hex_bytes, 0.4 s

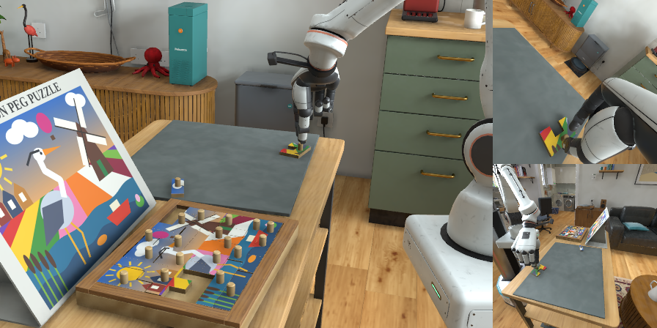R 149 479 1434, -1 100 0, -4 0 100, 4, tips 21 48 177, 22 84 178, 8 62 105, -14 57 94, -30 55 85. Base. Camera 1301, 1 37 93, 100 -3 0

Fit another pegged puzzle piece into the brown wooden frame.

7F88058B4800800800F9A800800800800800800800800800800800800800800800800800800
